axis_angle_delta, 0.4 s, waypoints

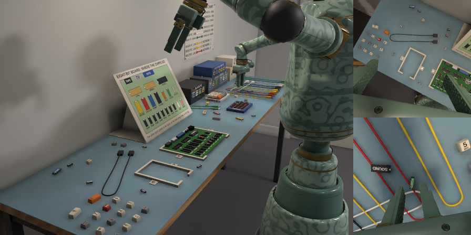R 353 -700 51, 0 0 -100, 52 85 0, 25. L 490 356 420, 42 11 -90, 2 -99 -11, 110. Base. Camera 233 1349 574, 23 -91 -34, -97 -24 0

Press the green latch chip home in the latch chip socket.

right position: 0.0 -0.1 -0.1; rotation: -0.72 0.24 -0.66 0.2
left position: -0.1 0.0 0.0; rotation: 0.87 0.00 0.50 0.1
base: 0.0 0.0 0.0
